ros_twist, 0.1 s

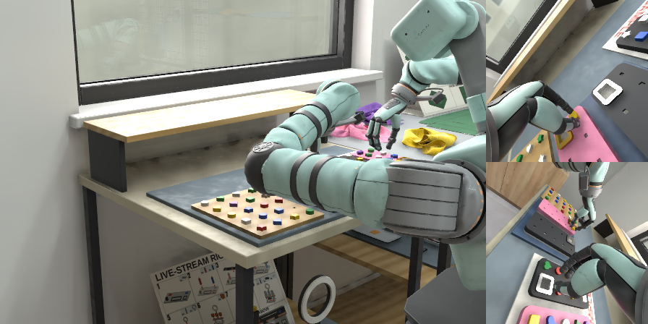R 517 -314 85, 1 2 -100, 49 87 2, 15, tips 12 25 104, 18 53 105, 3 53 106. L 598 -104 59, 2 0 -100, -99 14 -2, 4, tips 12 -27 105, 13 -50 106, 5 -37 55. Base. Camera -217 1031 479, 64 -72 -28, -75 -66 0

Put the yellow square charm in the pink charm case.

right_twist: {linear: {x: 0.000, y: 0.000, z: 0.000}, angular: {x: 0.00, y: 0.00, z: 0.00}}
right_gripper: {position: 0.016}
right_thumb: {thumb_x: 0.000, thumb_y: 0.000, thumb_z: 0.000}
right_index: {index_x: 0.000, index_y: 0.000, index_z: 0.000}
right_middle: {middle_x: 0.000, middle_y: 0.000, middle_z: 0.000}
left_twist: {linear: {x: -0.001, y: -0.004, z: -0.013}, angular: {x: 0.02, y: 0.00, z: 0.04}}
left_gripper: {position: 0.000}
left_thumb: {thumb_x: 0.011, thumb_y: -0.011, thumb_z: -0.005}
left_index: {index_x: 0.004, index_y: 0.013, index_z: -0.003}
left_middle: {middle_x: 0.000, middle_y: 0.000, middle_z: 0.000}
cmd_vel: {linear: {x: 0.000, y: 0.000}, angular: {z: 0.00}}
